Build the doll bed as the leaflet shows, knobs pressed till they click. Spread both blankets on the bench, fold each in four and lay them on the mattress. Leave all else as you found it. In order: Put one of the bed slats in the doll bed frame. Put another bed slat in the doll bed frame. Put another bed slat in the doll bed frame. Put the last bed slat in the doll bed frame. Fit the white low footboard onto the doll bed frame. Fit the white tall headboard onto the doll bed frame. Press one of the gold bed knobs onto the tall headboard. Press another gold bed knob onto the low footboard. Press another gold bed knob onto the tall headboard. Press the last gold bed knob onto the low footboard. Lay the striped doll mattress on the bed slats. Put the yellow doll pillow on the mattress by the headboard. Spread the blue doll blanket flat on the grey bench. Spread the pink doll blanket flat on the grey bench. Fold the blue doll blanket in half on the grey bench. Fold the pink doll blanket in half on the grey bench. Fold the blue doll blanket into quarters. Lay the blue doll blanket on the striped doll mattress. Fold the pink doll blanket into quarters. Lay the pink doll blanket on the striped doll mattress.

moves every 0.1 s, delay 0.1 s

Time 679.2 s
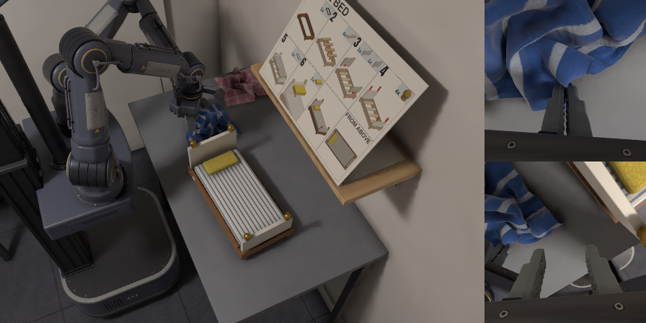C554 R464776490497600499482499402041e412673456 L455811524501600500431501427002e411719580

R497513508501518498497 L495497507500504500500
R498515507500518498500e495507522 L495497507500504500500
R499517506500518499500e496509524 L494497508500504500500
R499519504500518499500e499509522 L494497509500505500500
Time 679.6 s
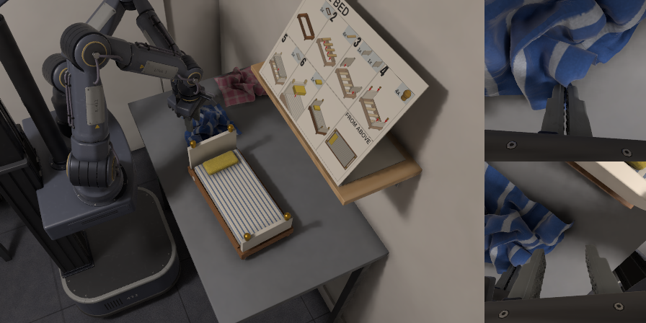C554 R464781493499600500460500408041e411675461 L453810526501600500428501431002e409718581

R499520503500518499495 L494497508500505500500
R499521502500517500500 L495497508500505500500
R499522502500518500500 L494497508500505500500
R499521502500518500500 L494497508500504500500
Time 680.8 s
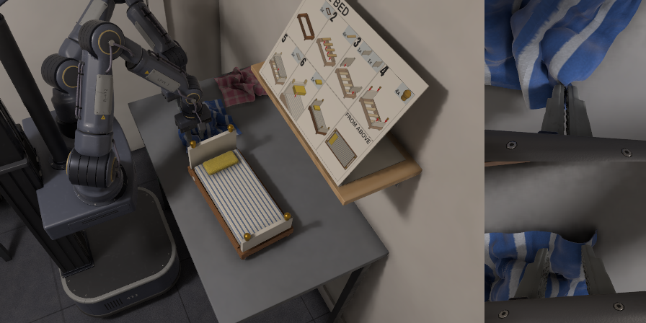C554 R463804497500600499413500451033e413686481 L447807536500600500417500444002e399716587

R499500499
R497501498
R494503497500501500500
R489506496
R485509495501502500500
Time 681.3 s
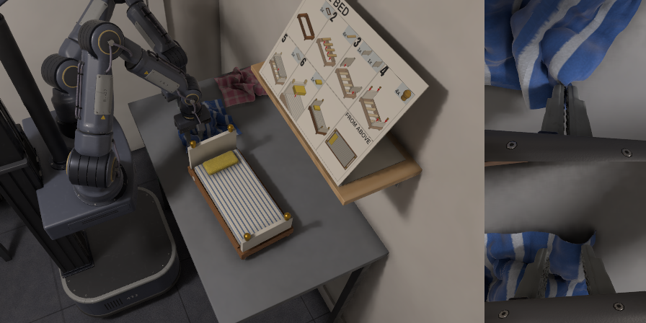C554 R463804496500600500413500451033e413686481 L448807535500600500417500444002e399716587

R484511494501502500500
R487512495500502500500
R491513496
R495513498
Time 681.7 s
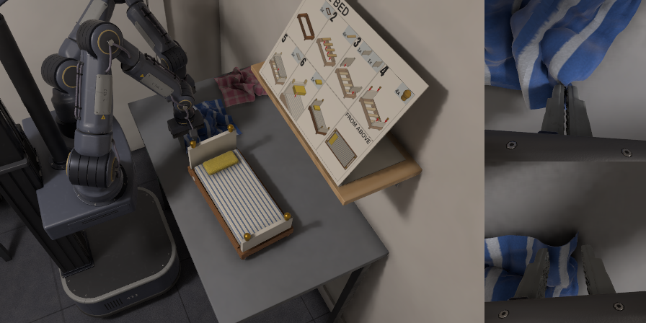C554 R457809494500600500411500453033e412687482 L448807535500600500417500444002e399716587

R498512499
R499510499
R500508499
R500506499
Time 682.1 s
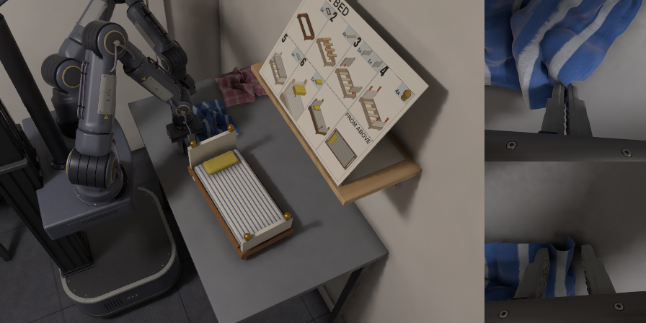C554 R456814494500600500411500454033e415689484 L448807536500600500417500444002e399716587

R500504499
R500502499501500500497
hold
R499502499500500500500
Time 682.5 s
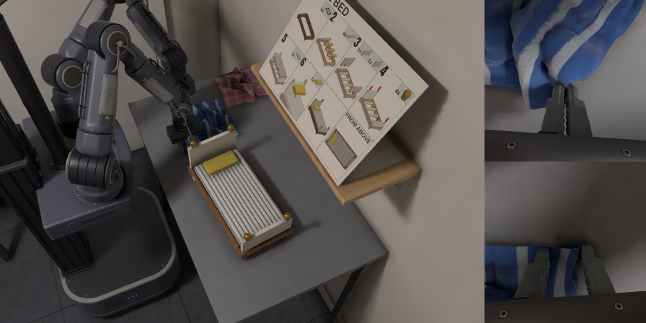C554 R456815494501600501411501454033e417689484 L447807535500600500417500444002e399716587

R499502499499500500508
hold
hold
hold
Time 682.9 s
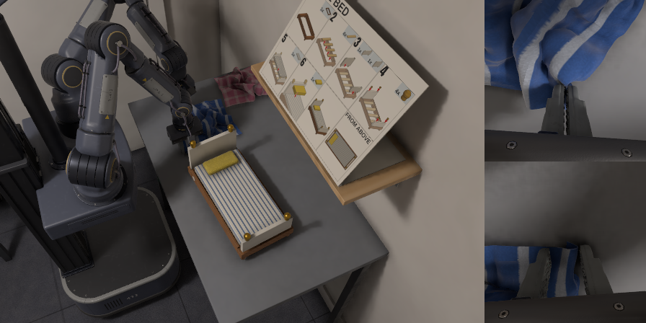C554 R456815494501600500411501454030e416690484 L448808535500600500417500444002e399716587

hold
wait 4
R499502499500500501495
hold
R499502499500500501495
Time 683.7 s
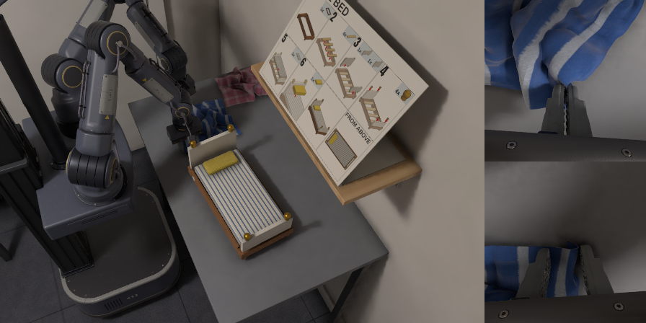C554 R456815494501600500411501454031e416689484 L447807535500600500417500444002e399716587

hold
hold
hold
R498502498500500500495
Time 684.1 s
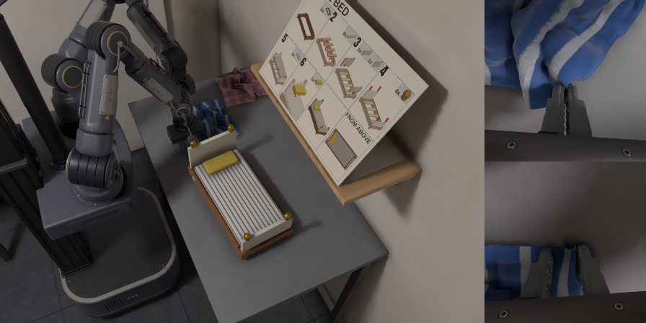C554 R456815494501600500411501454026e416689484 L448807535500600500417500444002e399716587

hold
hold
hold
R499502499500500501496
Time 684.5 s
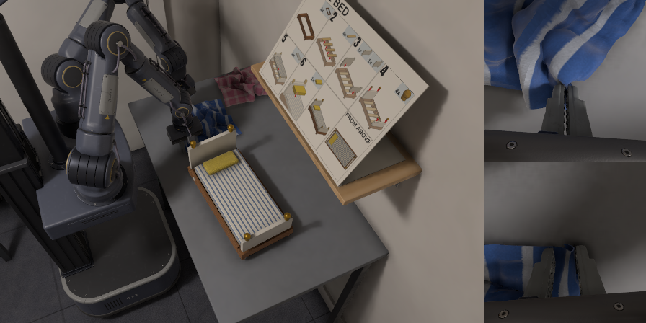C554 R456815494501600501411502454021e416689484 L448807535500600500417500444002e399716587

hold
hold
hold
R498502498499500501495
hold
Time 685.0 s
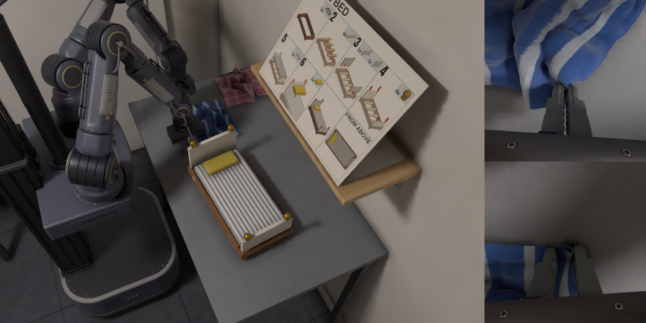C554 R456815494501600501411501454018e416689484 L447807535500600500417500444002e399716587

hold
R499502499500500500500
R499502499500500500496
hold
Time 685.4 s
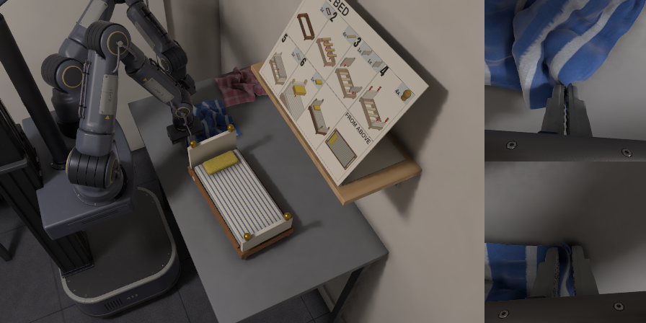C554 R456815494501600500411501454013e416689484 L448807535500600500417500444002e399716587

hold
hold
R498502498500500501495
R498502498500500501495
hold
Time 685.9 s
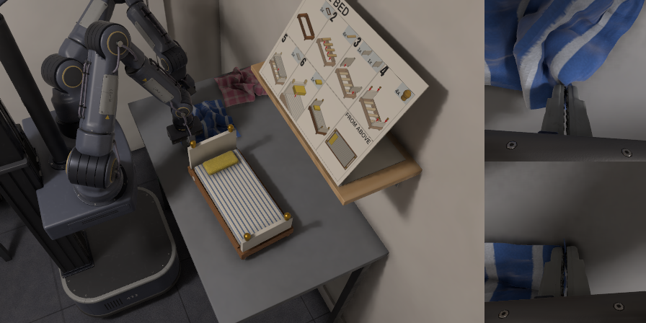C554 R456815494501600501411501454003e416689484 L447807536500600500417500444002e399716587

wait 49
R499498499 L499496500501501500500
R500491500499501500500 L499491502501502500500
R502480502500502500500 L499482504500503500500
R503471504500502500500 L499476507500504500500
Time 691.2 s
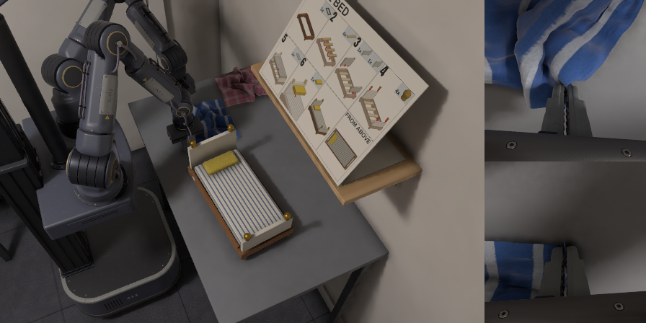C554 R456813494501600500411500455003e413688483 L447805536500600500416500445002e397714587

R504467505500502500500 L500472509500505500500
R505466506500502500500 L502471510500505500500e485491502
R507465508500502500500 L504471511500504500500
R509467509 L505473511
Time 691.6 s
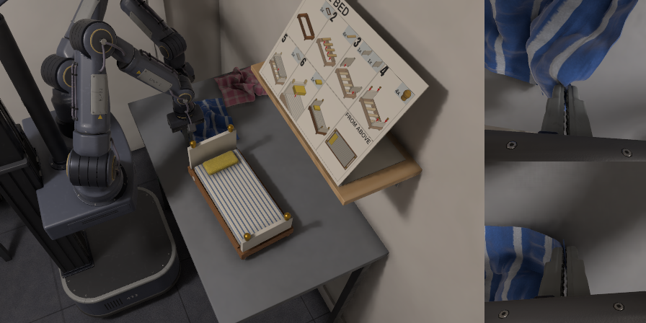C554 R458801497501600500410501457003e408684479 L448795540501600500413500450002e392710588

R512468511e492498498 L506473511500502500500
R513468512 L507472512500502500500
R513470512 L507472513500502500500
R513469512 L507472512
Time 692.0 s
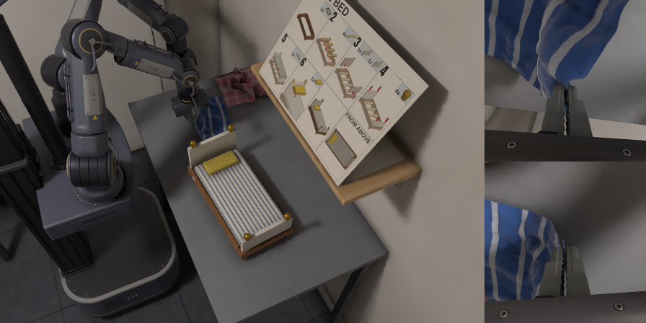C554 R462788501500600500409500458003e404682477 L450784545500600500412500453002e387706587

R513470512 L507473511500502500500e496496499
R513469512 L507472512e497497499
R514469513 L507472513501502500500e497496498
R514468512 L507472512e498495497
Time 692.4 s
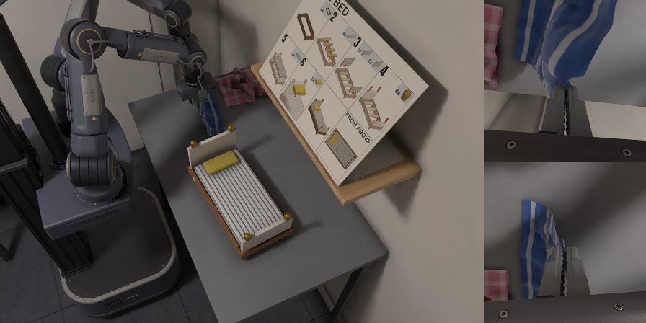C554 R469774507500600500409500458003e405682476 L454771551500600499411500455002e384703586

R513469512 L507472511500502500500
R513470512 L507472511
R513470512 L507473512500501500500
R512472511 L506476510501501500500
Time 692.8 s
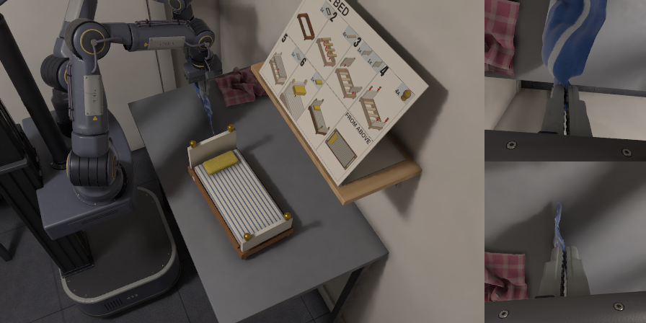C554 R474762512500600500409500458003e407682476 L456761556500600499410500457002e383701585

R509478508 L504480508
R506486505 L503487505500501500500
L501494502
R500498500
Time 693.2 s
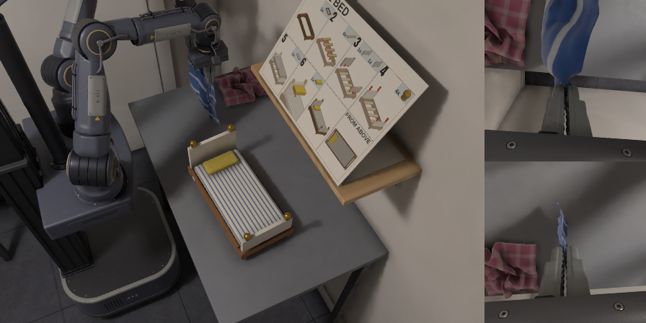C554 R478753516500600500409500458003e410683477 L458753560500600500409500458002e384700584

hold
hold
hold
hold
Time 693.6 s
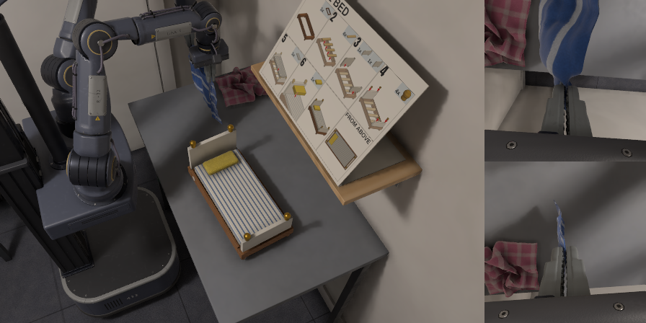C554 R478753517500600500409500458003e411683477 L458753560500600500409500459002e384700584

hold
hold
hold
hold
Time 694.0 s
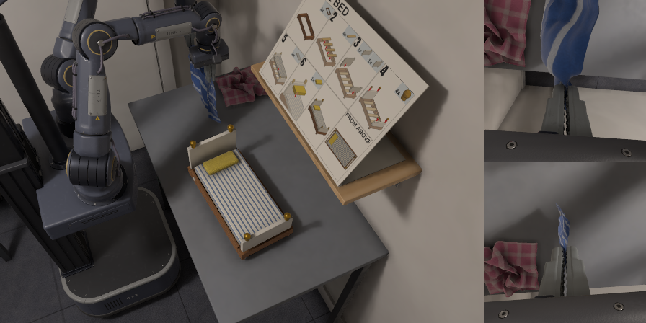C554 R478753517500600500409500458003e411683477 L458753560500600500409500459002e384700584

hold
hold
hold
hold
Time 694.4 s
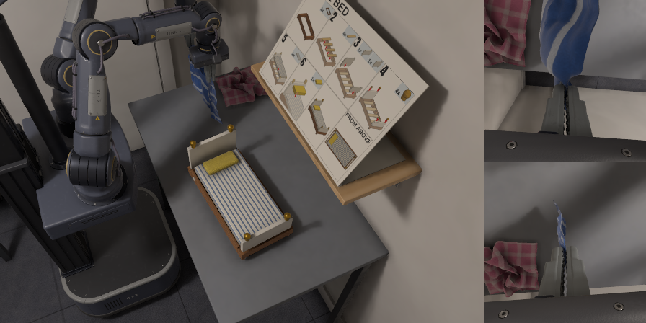C554 R478753517500600500409500458003e411683477 L458753560500600500409500459002e384700584

hold
hold
hold
hold
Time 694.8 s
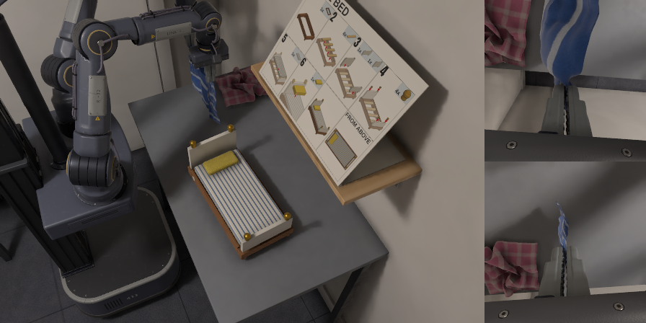C554 R478753517500600500409500458003e411683477 L458753560500600500409500459002e384700584

hold
hold
hold
hold
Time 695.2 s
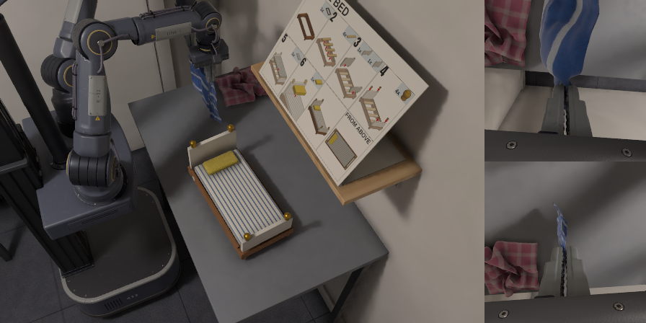C554 R478753517500600500409500458003e411683477 L458753560500600500409500459002e384700584

hold
hold
hold
hold
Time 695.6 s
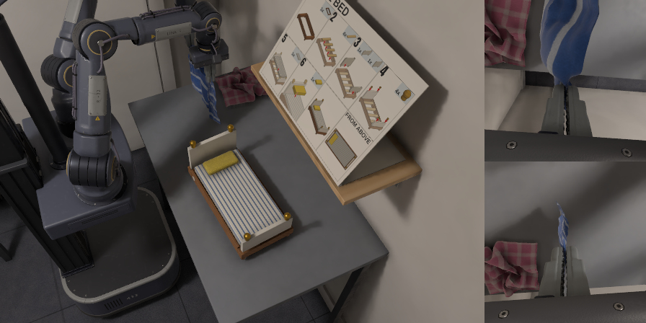C554 R478753517500600500409500458003e411683477 L458753560500600500409500459002e384700584

hold
hold
hold
R501500498 L500499499
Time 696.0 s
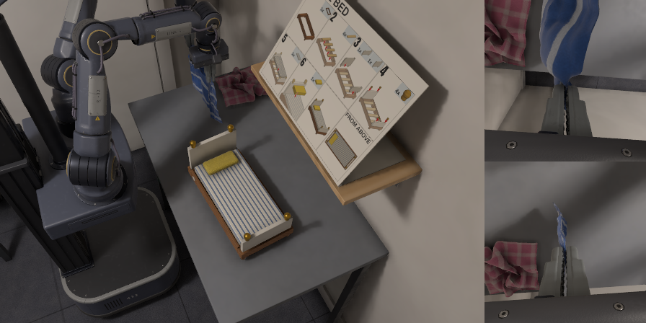C554 R478753517500600500409500458003e411683477 L458753560500600500409500459002e384700584

R502500498 L501499500
R504501498 L503500501
R506503497 L504501503
R508504497 L505501503
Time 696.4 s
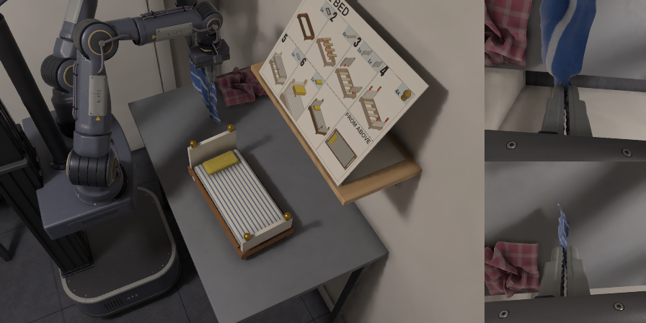C554 R479753516500600500409500458003e411683477 L459753560500600500409500459002e384700584

R508504497500501500500 L505501503
R507503497 L505500502
R507503496 L504500503
R505502497 L503500502
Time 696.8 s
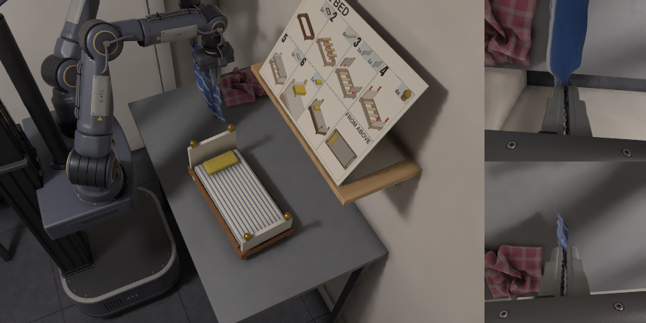C554 R482755516500600500409500459003e414684478 L461754562500600500409500459002e386701584

R503501498 L502501501
hold
hold
hold
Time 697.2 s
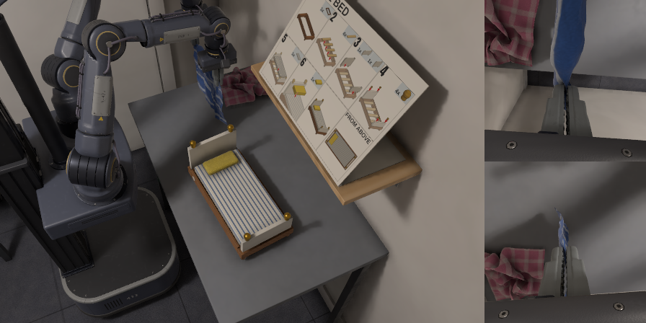C554 R484756515500600500409500459003e415685478 L462754563500600499409500459002e387702584

hold
hold
hold
hold
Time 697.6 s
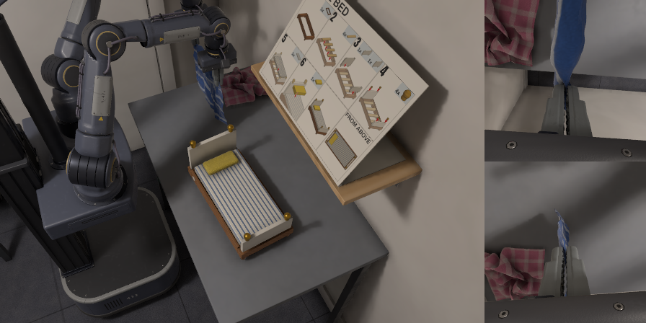C554 R484756515500600500409500459003e415685478 L462754563500600500409500459002e387702584

hold
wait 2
R501501499 L501500500
R504503500 L504501501
R507506502 L508504503
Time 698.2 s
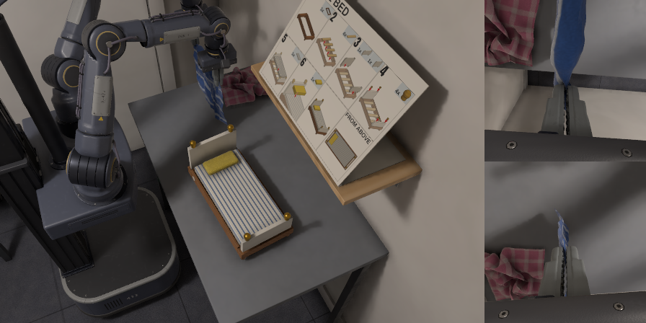C554 R484756515500600500409500459003e416685479 L463755563500600500409500459002e388702584

R509508503 L510506504e511510502
R511510503 L511508505
R511510503 L511508505
R509511503 L507510503
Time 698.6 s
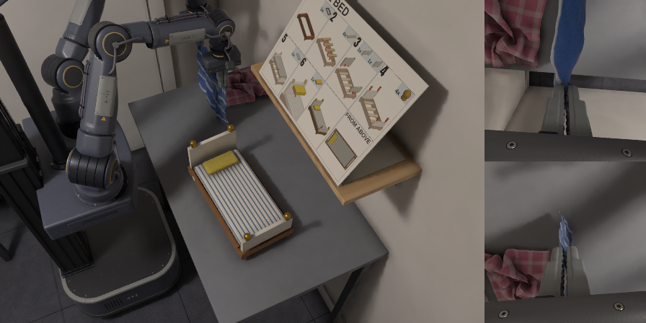C554 R489760517500600500409500459003e420688481 L467758565500600499409500459002e392706585

R506511502 L501511501501500500500
R500512499500500500500 L494513498
R494514496 L488515495
R488515493 L483517492
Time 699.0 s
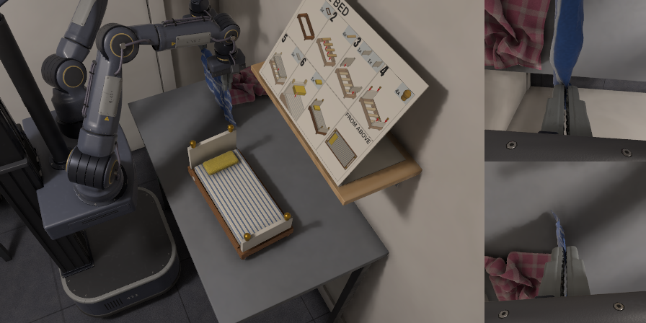C554 R490765518500600500409500459003e421690483 L467763566500600500409500459002e391707586

R484516491e488498502 L481518490
R481518490 L479520490e487503508
R480520490 L478521490
R479521490 L477522490
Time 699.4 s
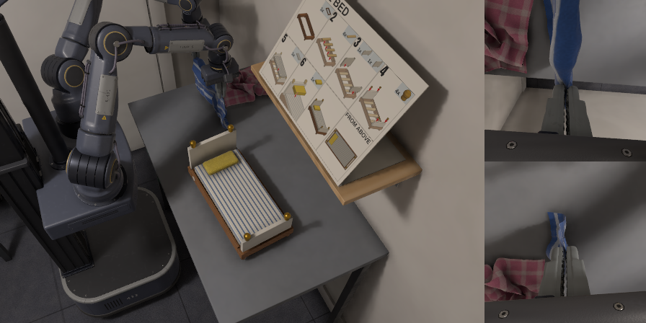C554 R485772515500600500409500459003e417689483 L461770562500600500409500459002e387707588

R478521489 L477522489
R477522488 L476522489
R478521489 L477521489
R479521489 L478521489
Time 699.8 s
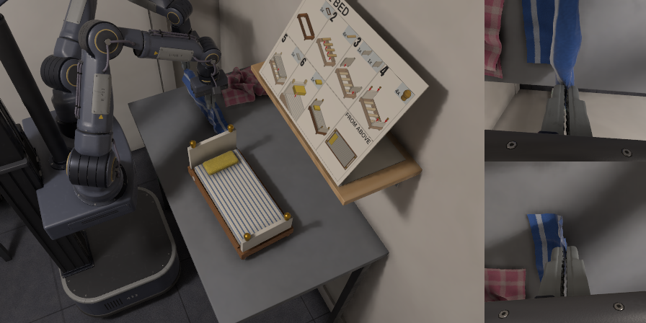C554 R475782511500600500409500459003e411687482 L450781558500600500409500459002e380706590

R479521489 L478522490e492504505
R479520489 L478521490
R479519490 L478520490
R479518490 L479518490
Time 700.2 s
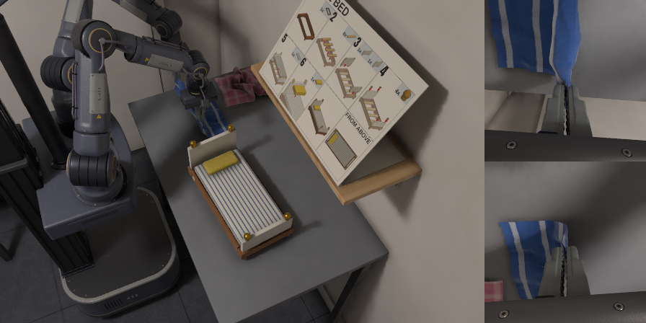C554 R466791507500600500409500459003e407686482 L442790554500600500409500459002e377707591

R480518489 L479518490
R480518490 L480518490
R480518490 L479518491e497505504
R480518490 L480518491
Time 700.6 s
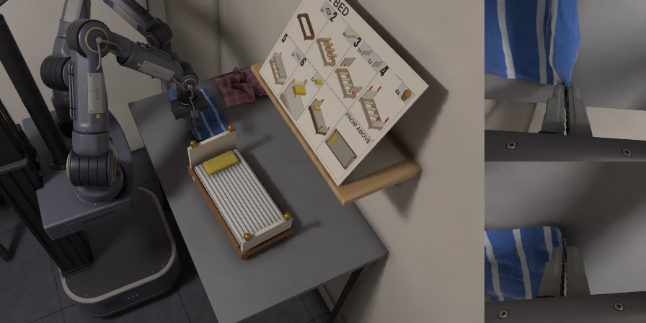C554 R458798503500600500409500459003e405686482 L433798550500600500409500459002e375708592

R480518490 L480518490
R481517490 L480517490
R481517490e496503504 L480517491
R482515491 L481516492
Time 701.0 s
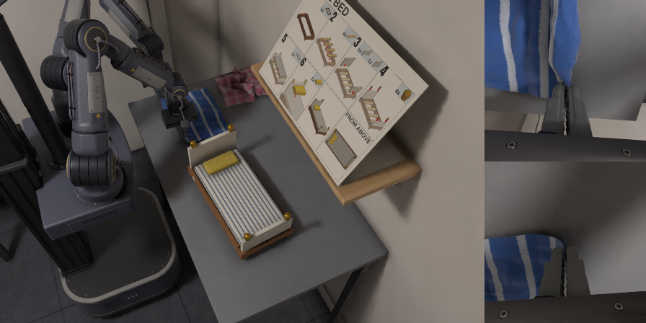C554 R451805500500600500409500459003e404686482 L426804547500600500409500459002e375709593

R484513492 L482514492
R485511492 L484512492
R487509492 L486509493
R488507494 L488506494
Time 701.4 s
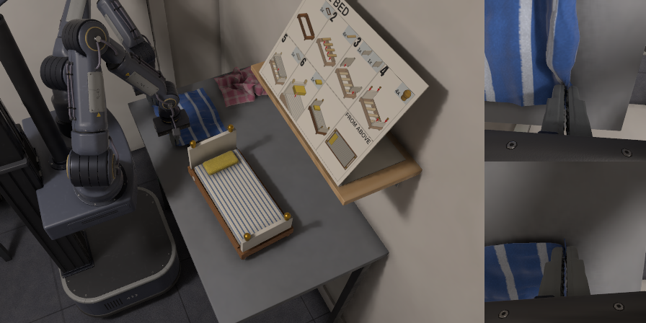C554 R444811497500600500409500459003e403687483 L418811543500600500409500459002e376711594

R490505494 L489505495e500505503
R492504495 L492504496
R495502497 L494502497
L497501498
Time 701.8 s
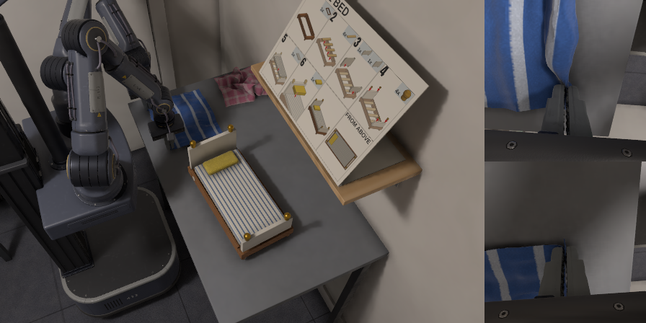C554 R440813495500600500409500459003e403687483 L415813542500600500409500459002e376712594

R499500498
hold
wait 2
R500499499500500500521 L499499499500500500522
hold
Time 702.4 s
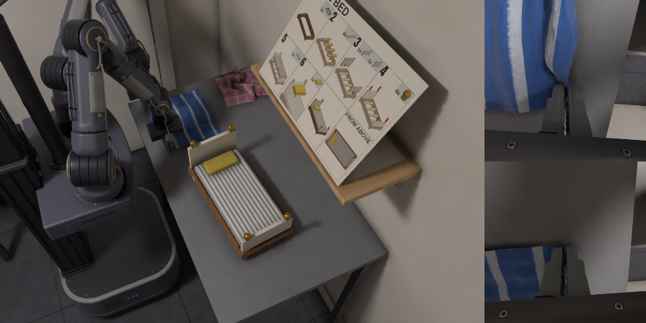C554 R440814495500600500409500459003e403687483 L414814541500600500409500459002e376712594

hold
R500500499
hold
hold
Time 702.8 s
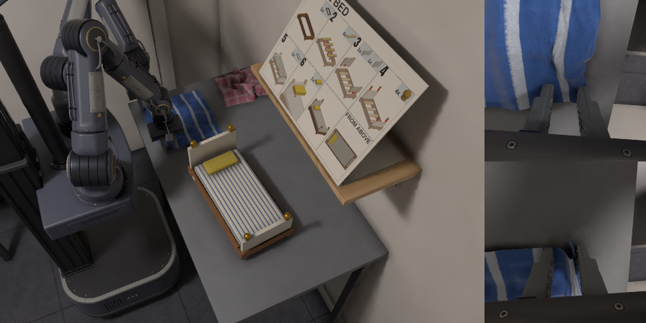C554 R440814495500600500409500459024e403687483 L414814541500600500409500459024e376712594

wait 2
R498499498 L499499499
R496500497500500500503 L497499498500500500503
R493500496 L494500497
R490500495500500500504 L491500495500500500504
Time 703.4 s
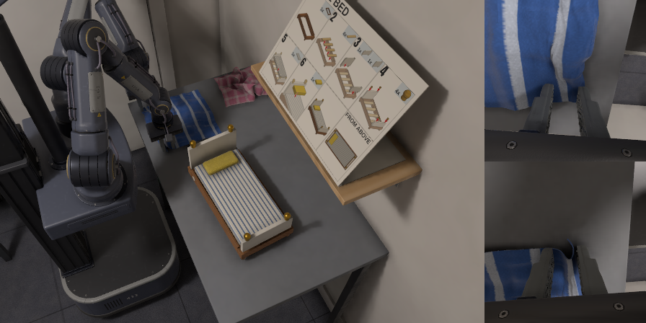C554 R438814494500600500409500459024e402687483 L413814541500600500409500459024e376712594

R488499494 L490499495
R487499494 L491497495500500500507
R489497494 L493495496
R491495495500500500505 L495492497
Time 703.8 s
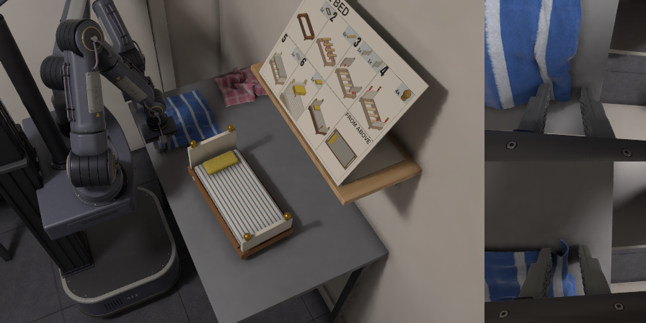C554 R434814492500600500409500459028e400686482 L410813540500600500409500459031e375711594

R495489497 L499487499
R499485499 L503483501
R506481502 L508481502
R512478505 L511480504
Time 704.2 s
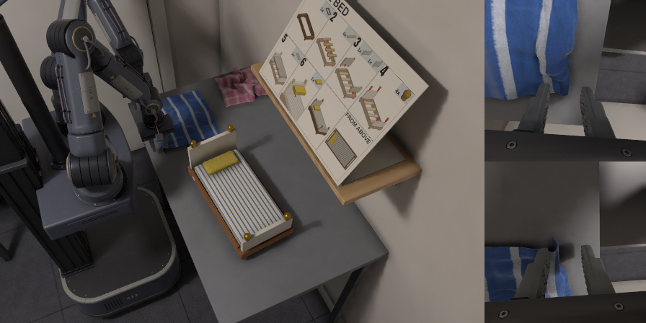C554 R433809492500600500409500459033e396683478 L410808540500600500409500459031e372706592

R516477506 L513479505e490492496
R516478506 L513480505
R513482505 L510485504
R509488503 L507490502
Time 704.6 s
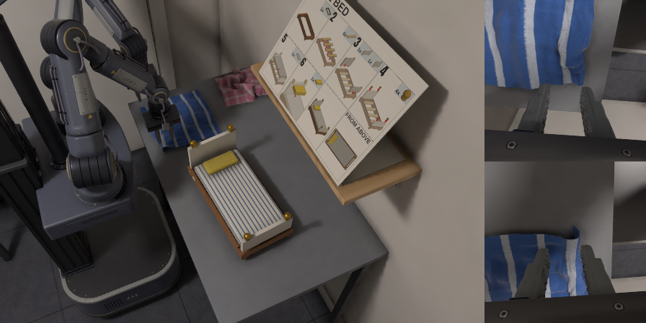C554 R440799495500600500409500459033e394681474 L416799542500600499409500459031e367702589

hold
hold
hold
R498502501 L499502499
R496505503 L499506498
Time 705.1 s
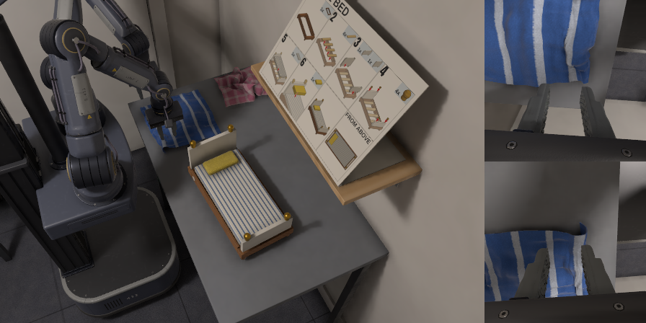C554 R441798495500600499409500459033e394681474 L417798543500600500409500459031e367701589

R492510507 L498511497
R489514510501500500497 L498516496
R487515511 L498518496
R487516511 L498519497
